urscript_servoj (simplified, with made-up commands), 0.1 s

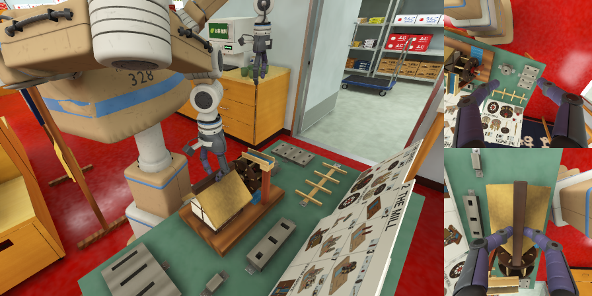R joints 101 4 -112 109 -66 3 34, 311 -88 194, 1 0 -100, -93 36 -1, 12, tips 0 -14 145, 0 14 146. L joints 140 44 -125 124 -73 30 74, 320 309 361, 0 0 -100, 0 100 0, 66, tips 0 42 146, 0 -41 146. Torso joints 620. Base. Camera 542 -505 597, -37 75 -55, 91 41 -4
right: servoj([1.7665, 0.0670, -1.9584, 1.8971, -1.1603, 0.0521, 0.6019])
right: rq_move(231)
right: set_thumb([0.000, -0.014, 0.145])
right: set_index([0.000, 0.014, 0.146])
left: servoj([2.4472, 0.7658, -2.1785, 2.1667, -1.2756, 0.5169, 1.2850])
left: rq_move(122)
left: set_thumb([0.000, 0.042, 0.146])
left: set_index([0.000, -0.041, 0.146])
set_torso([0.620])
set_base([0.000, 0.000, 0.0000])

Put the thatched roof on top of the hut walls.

right: servoj([1.7585, 0.0660, -1.9632, 1.8961, -1.1567, 0.0428, 0.6005])
right: rq_move(255)
right: set_thumb([0.000, 0.002, 0.138])
right: set_index([0.000, -0.010, 0.135])
left: rq_move(121)
set_base([0.000, 0.000, 0.0001])
